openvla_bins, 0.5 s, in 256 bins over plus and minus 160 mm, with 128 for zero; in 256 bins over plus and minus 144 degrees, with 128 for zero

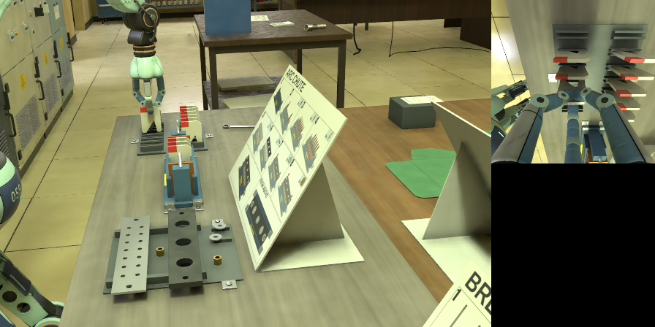R -268 -156 1580, 4 93 37, 92 11 -36, 1, tips 0 -7 146, 6 3 145, -10 6 146. Base. Camera 530, -3 -93 -37

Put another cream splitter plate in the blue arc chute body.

134 65 77 128 128 128 22 128 129 127 127 127 127 128 128 127 128 128 128
